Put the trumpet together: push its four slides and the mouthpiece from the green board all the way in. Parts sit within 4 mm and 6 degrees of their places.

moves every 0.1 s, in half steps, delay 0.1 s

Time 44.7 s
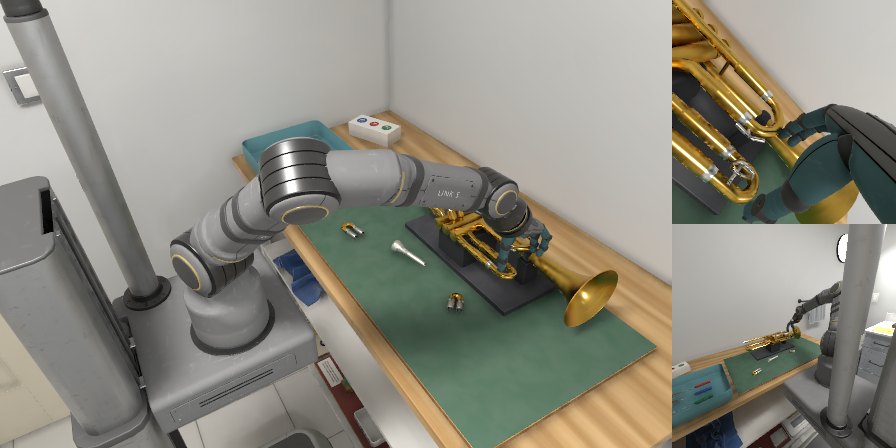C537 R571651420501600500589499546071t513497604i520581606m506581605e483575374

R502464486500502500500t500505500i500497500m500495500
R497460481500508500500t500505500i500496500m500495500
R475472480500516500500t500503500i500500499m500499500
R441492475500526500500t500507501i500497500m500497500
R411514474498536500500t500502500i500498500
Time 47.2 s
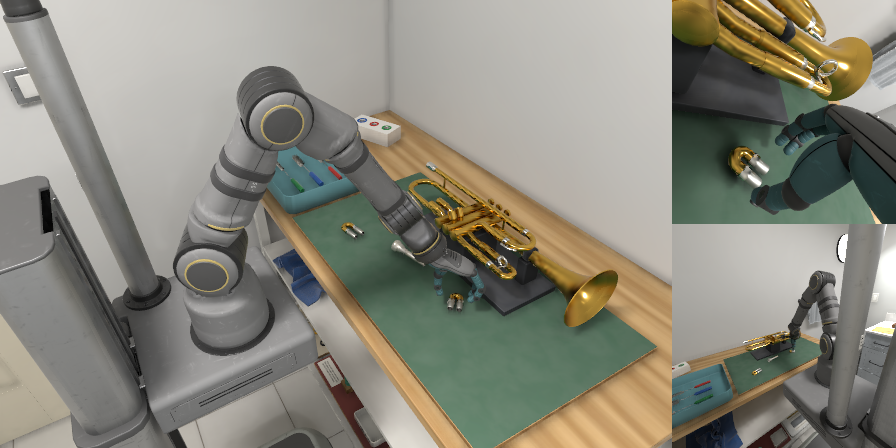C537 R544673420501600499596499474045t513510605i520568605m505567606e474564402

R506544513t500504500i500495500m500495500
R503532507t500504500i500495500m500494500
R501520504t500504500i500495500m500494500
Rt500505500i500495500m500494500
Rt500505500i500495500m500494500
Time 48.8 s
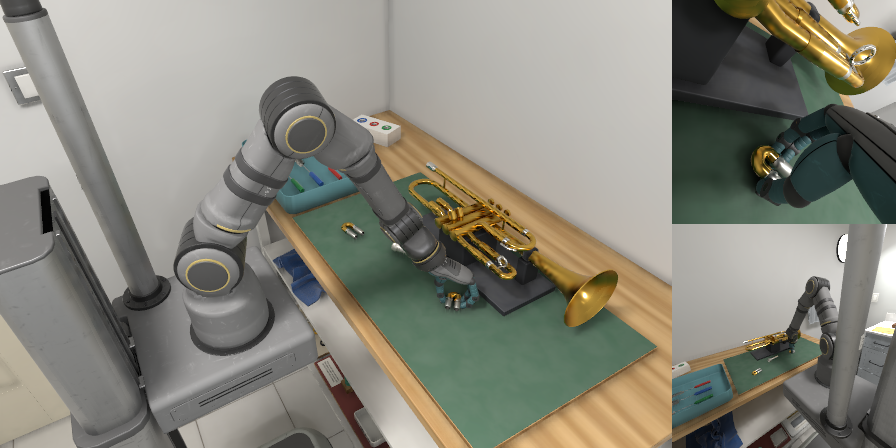C537 R545680423500600500596499472025t512517605i520554605m506555605e481569404

Rt502513498m500495499
hold
hold
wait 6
R502496500
R502490500
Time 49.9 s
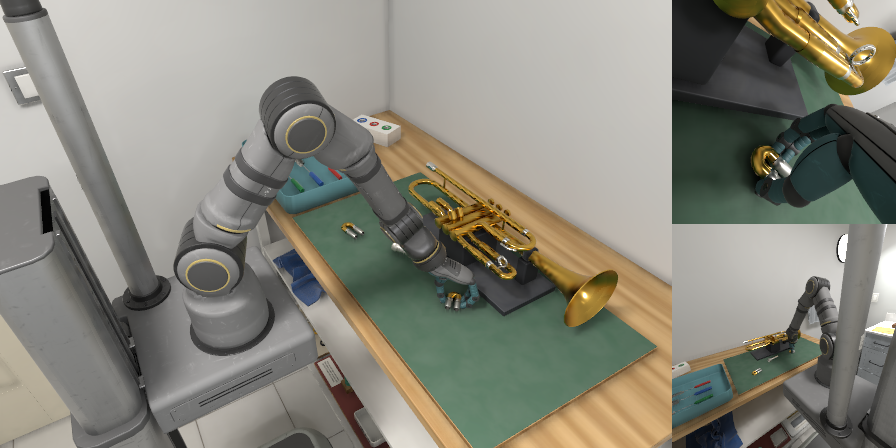C537 R545680423500600500596499472025t513517605i520554605m506555606e481569404

R502476500
R500462500
R500454498
R500454500
R500464500
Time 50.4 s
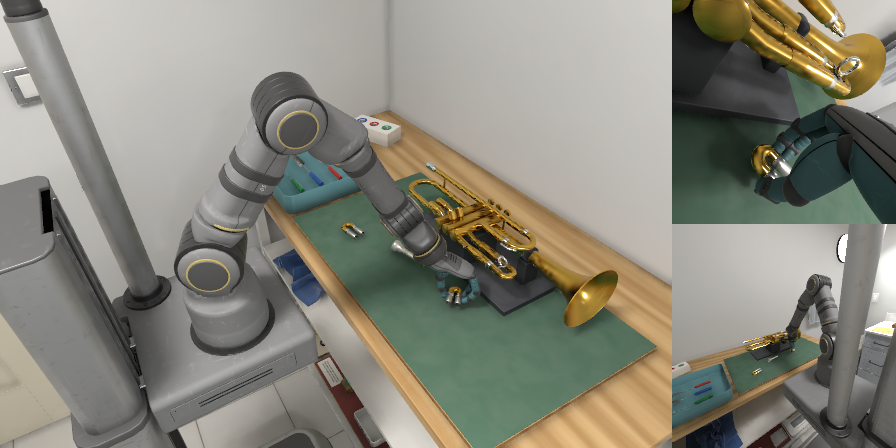C537 R545675423501600500596499472025t514517605i520554605m506556606e478566403

R500474500
hold
hold
hold
hold
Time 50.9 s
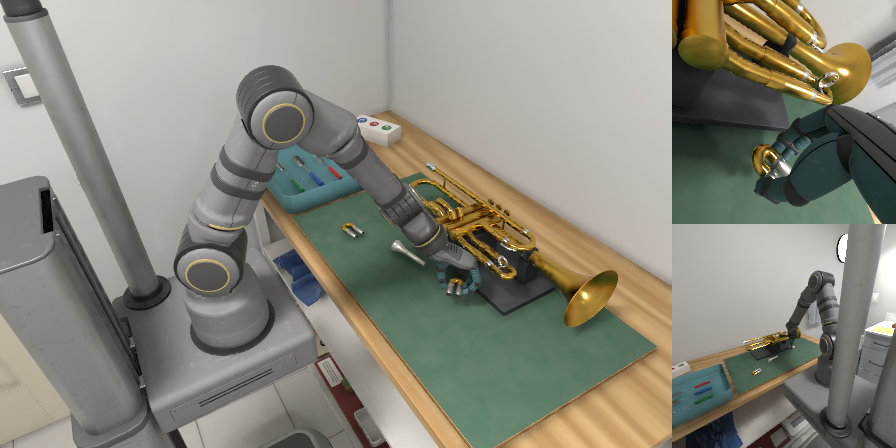C537 R545670423501600500596499472025t514517605i520554605m506556606e474564403

hold
Re507504483
Re511506467
Re517510454
Re518512448
Re521516442
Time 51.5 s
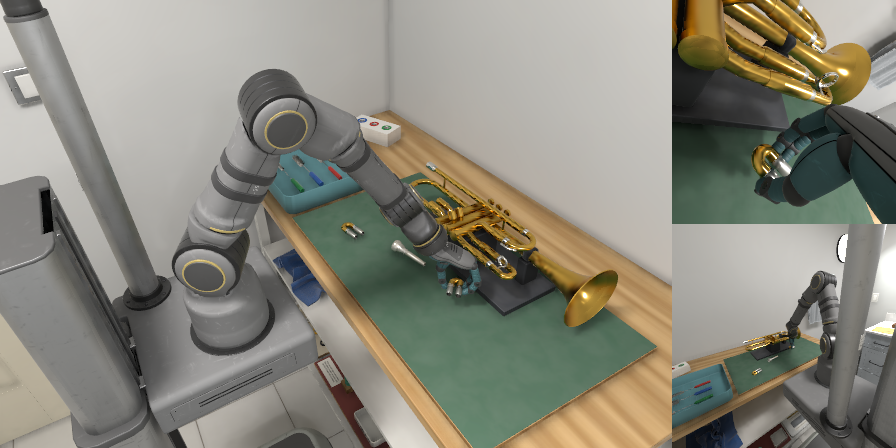C537 R545670423501600499596499472025t514517605i520554605m506556606e476565397

Re522520437
R502498500502500500500e524526433
R500488500504498501500e509518439
R498470502509494497500e482496457
R489440506517488496500e442468479
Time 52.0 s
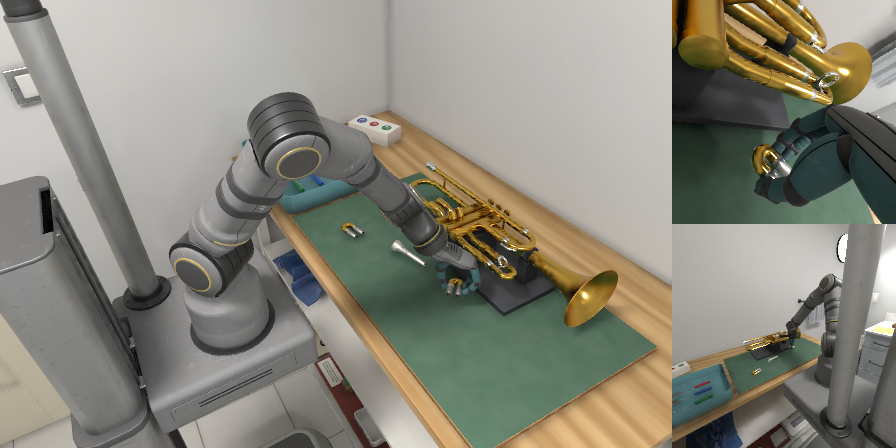C537 R545670423500600500596500472025t514517605i520554605m506556606e479568387

R476410514529480494500e396440502
R466400523535474493500e373434525
R465408529535474493500e378446534
R469422534533474495500e405468512
R474430539535474495500
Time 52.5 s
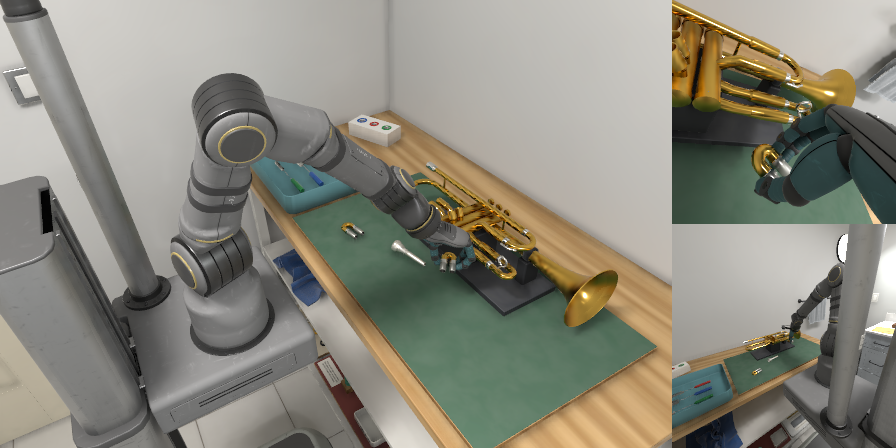C537 R539653427502598519599500486025t514517605i520554605m506556606e458558388

R478426551543468496500
R484416568551462498500
R495416584559456501500
R510426595562454505500
R529450604565452510500
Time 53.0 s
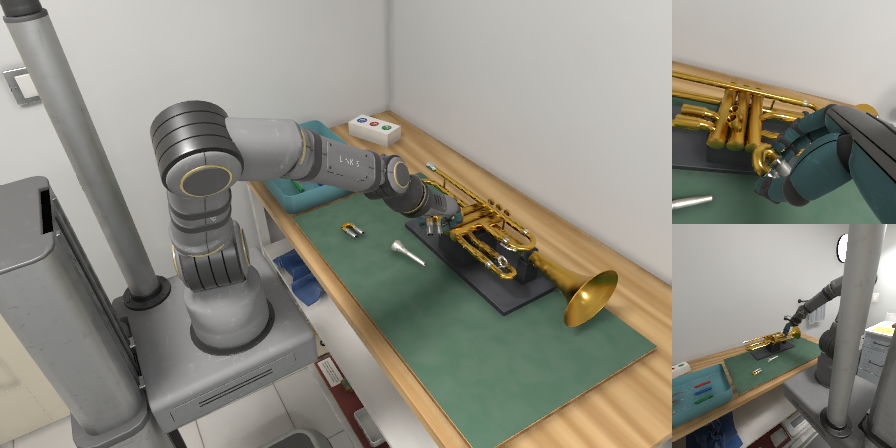C537 R535640438497590544600500506025t514517605i520554605m506556606e457564369

R545474606562452516500
R556506600558456519500
R562532584552460520500
R554554555542468518500
R543564525530476515500
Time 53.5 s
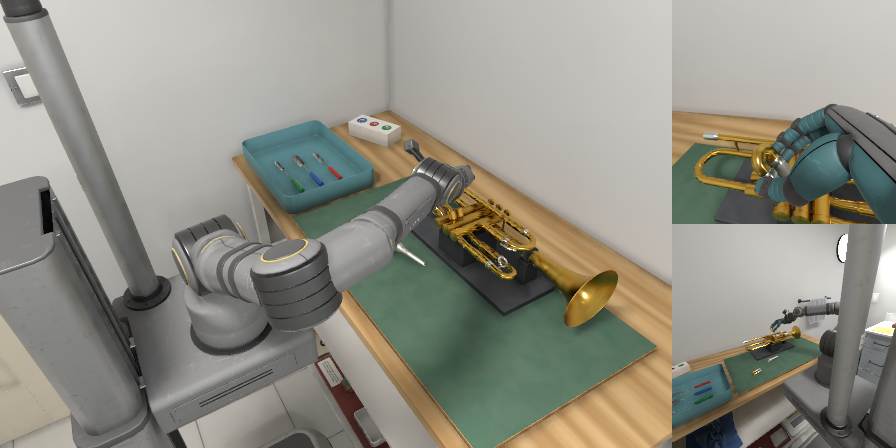C537 R543633458472565571593500537025t514517605i520554605m506556606e483599352

R526558502519486509500
R515546492510492503500
R507528493
R505514495
hold
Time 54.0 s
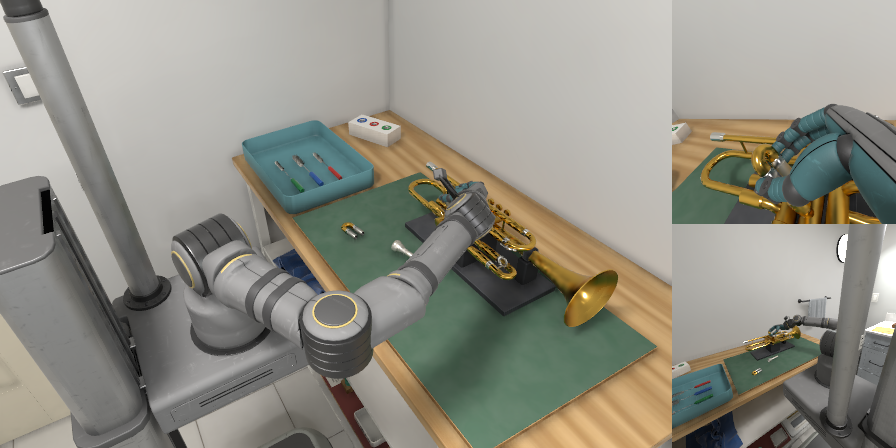C537 R548643460460552575588500547025t514517605i520554605m506556606e490621355

hold
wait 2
R500502498500500498500
R501506496502500498500
R503508494
R503508494502500498500
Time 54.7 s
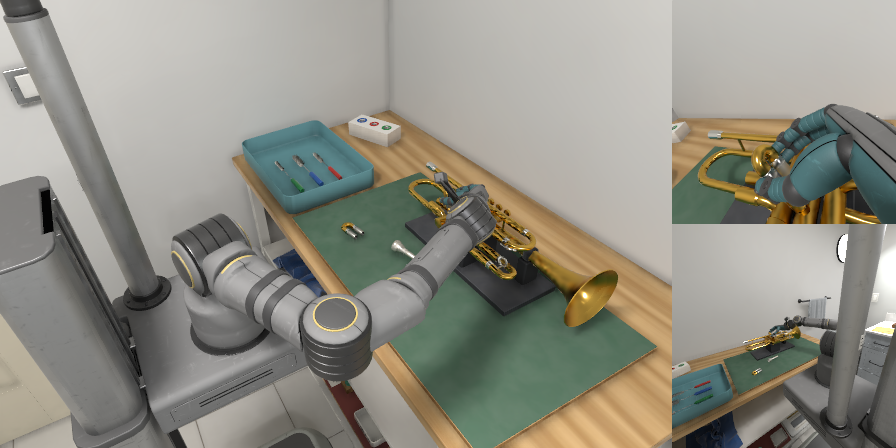C537 R549644460460552575588499547025t514517605i520554605m506556606e490623354

R503508496
R503506496
R502506498
R502506498
R501506496
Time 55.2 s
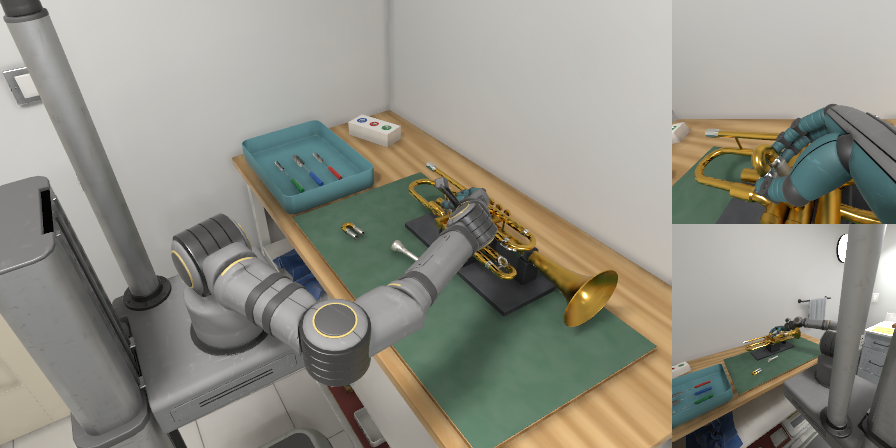C537 R549645459461552576588498547025t514518605i520554605m506556606e490624354

R501508496
R503508494
R503510494
hold
hold
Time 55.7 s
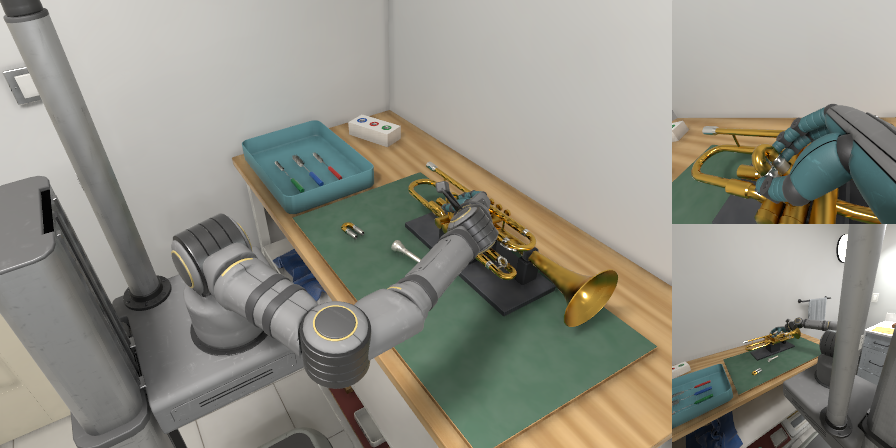C537 R549647458461552576588498547025t514518605i520555605m506556606e490625354

hold
R500498500
hold
hold
hold
R500500500
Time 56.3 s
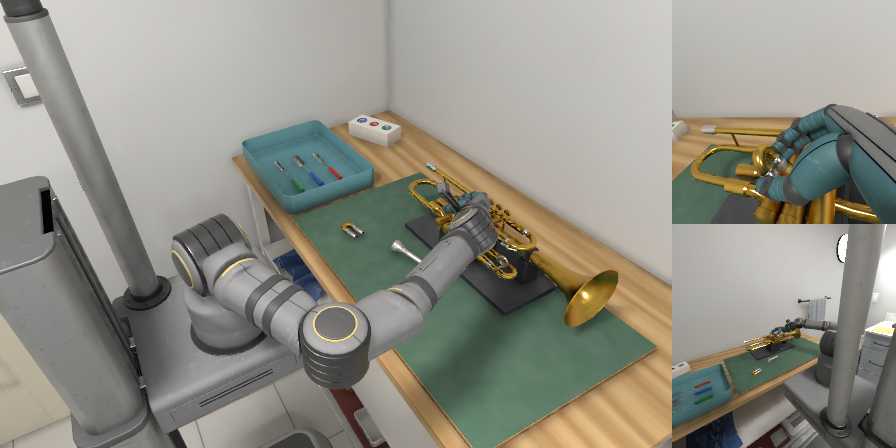C537 R550647458461552576588498547025t514518605i520555605m506557607e490625354

hold
Rt501508499i499496499m500495499
Rt500502500i500499500m500499500
Rt500499500i500501500m500501500
Rt500499500i500501500m500501500
Rt500498500i500502500m500502500
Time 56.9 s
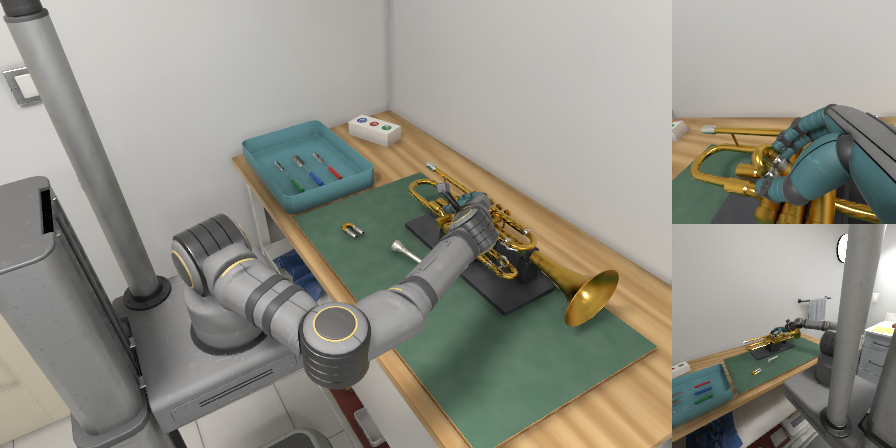C537 R550647458461552576588498547028t513517605i520556605m506559607e490625354

Rt500498500i500503500
Rt500494500i500507500m500508499
Ri500508500
Rt500498499m499505498
Rm499501499
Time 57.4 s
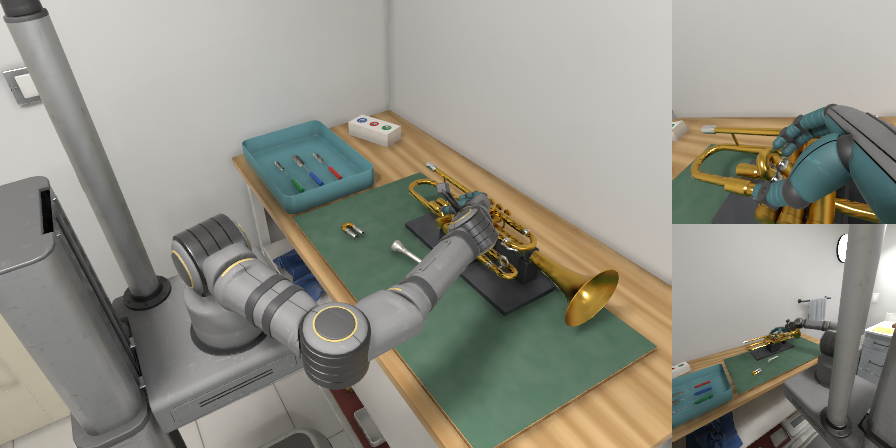C537 R549647458461552576588498547041t513512605i520564605m506566606e489625354

R500496502
R495488507
R492478513t499500500
R489470517
R485466516
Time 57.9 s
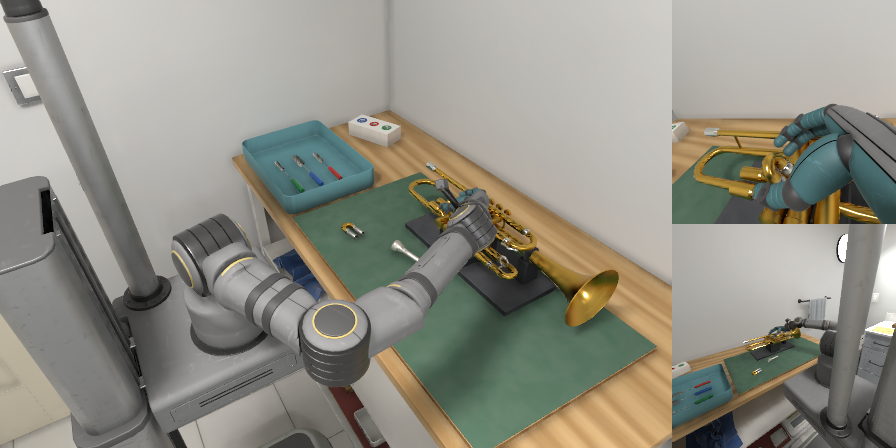C537 R549645459461552576588498547041t513512604i520565605m505566605e490624354

R480464513
R474466508
R467470501
R466478495
R471490490
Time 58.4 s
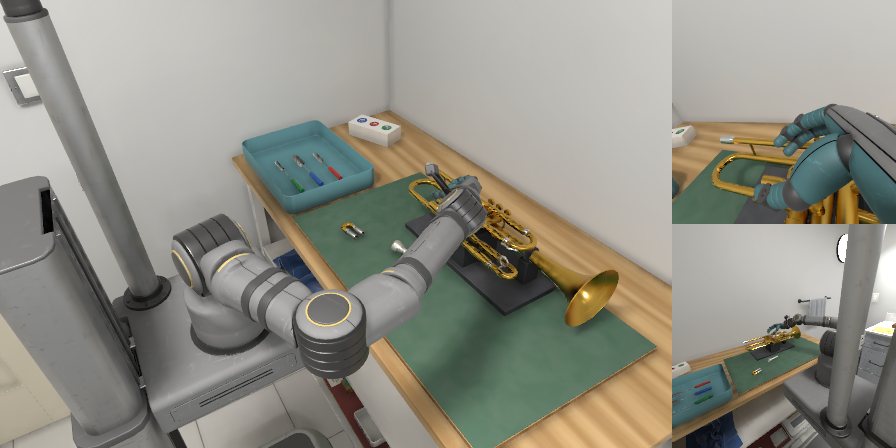C537 R543638461461552576588498547041t512512604i520565605m505566605e488617352

R479502489
R492510489
R499512492
R501512494
R503510494
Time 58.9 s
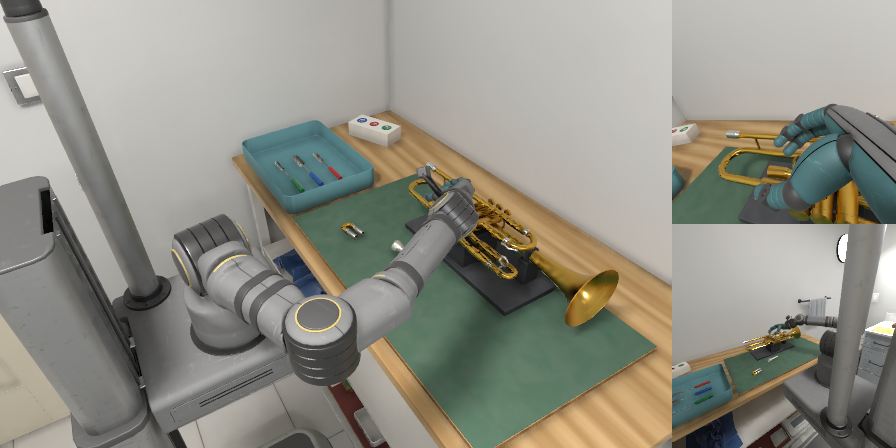C537 R541639459461552576588498547041t512512604i520565605m505566605e486618350

R503508496
R503506496
hold
hold
hold
Rm500499500
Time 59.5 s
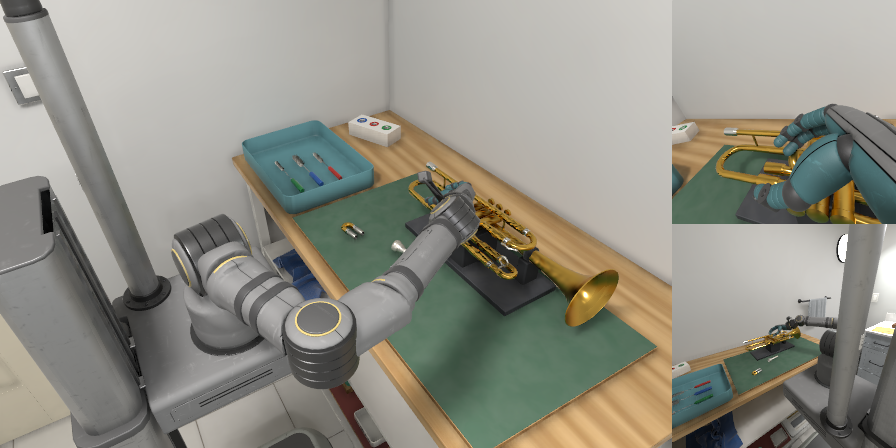C537 R541641458461552576588498547041t512512604i520566605m506566605e486619350

Ri500501500m500500499
R503492494t500494500i500507500m500506500
R508478485t500492500i500509500m500511500
R509468479496500497500m500511500
R507462479491498495500m500504500
R487474494479498489500e492448499
R459492516466496483500m500498500e491412509
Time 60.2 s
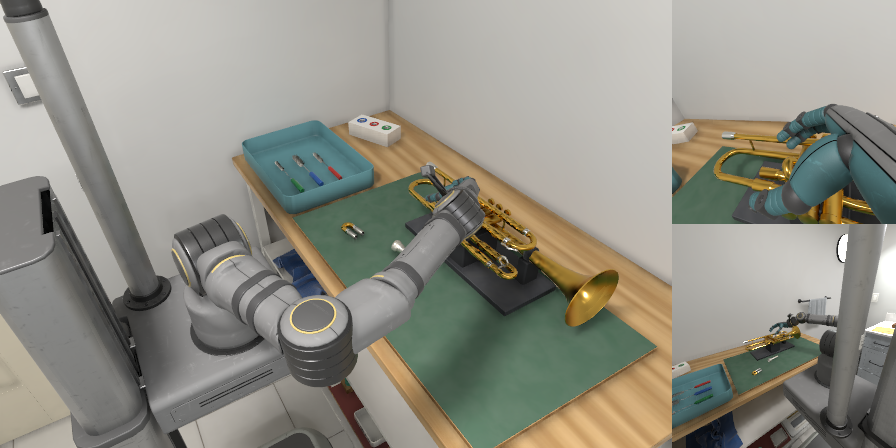C537 R542636455462556573588498547058t512505604i520574605m506576605e485615349

R429514540455496477500e487376522
R408532557449496474500e482340550
R397546567450496472500
R392556573450496472500
R390562574450494472500e437302675
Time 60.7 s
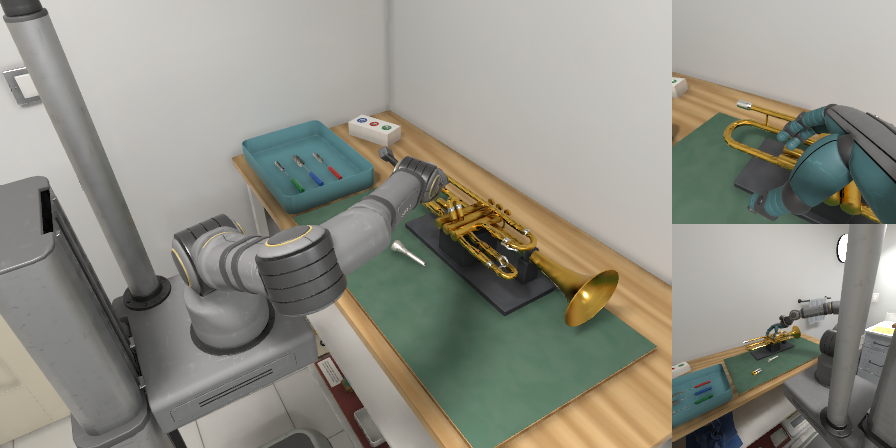C537 R528641463471579553587499550058t512504604i520574605m506575605e482593355

R388568572450494472500e413324715
R390568570452494472500e398368721
R397562567456496473500e421422684
R408556563460496474500e470474629
R418554558464496472500
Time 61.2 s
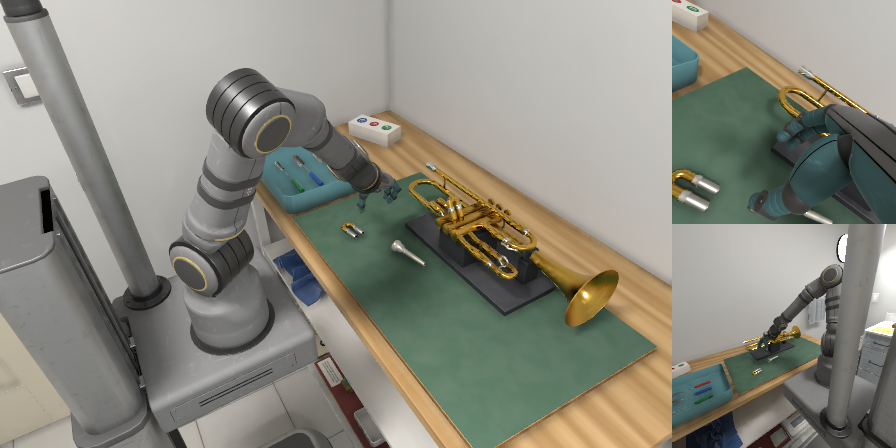C537 R505657477486597520584501554058t512504604i520574605m506575605e467560397

R432556550465496475500
R446556538469496479500
R464550527476498484500
R480544513
R491532507493500495500
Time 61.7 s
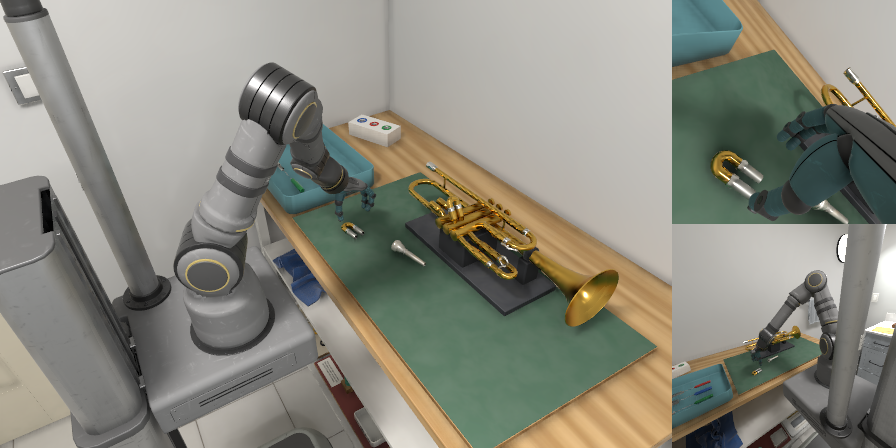C537 R495667484500600501583500555058t512504604i520574605m506575605e476566410

R496520501
hold
hold
hold
hold
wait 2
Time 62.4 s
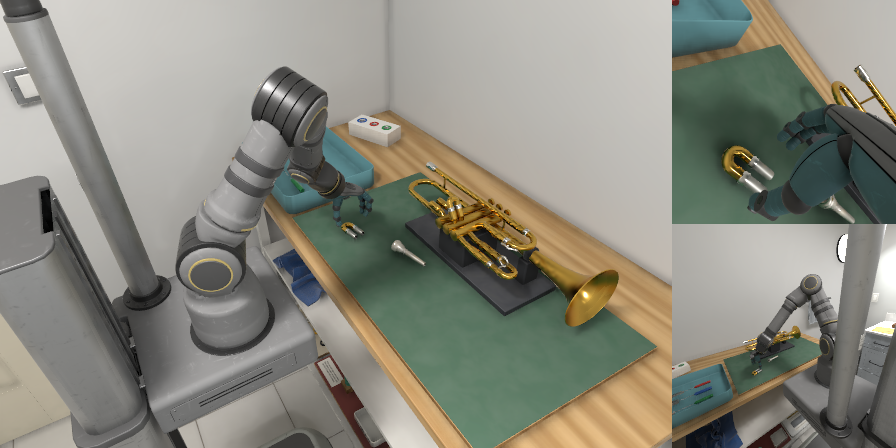C537 R495670484501600500583500555058t512504604i520574605m506575605e478568411

R502498498
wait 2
R502500498
hold
R502500498
hold
Rt500503500i500497500m500498500
R497506506500498500500t500506500i500494500m500495500
R494516513500496500500t500506500m500495500
R491532521500494500500t500505500i500495500m500495500
R490546523500494500500t500505500i500495500m500495500
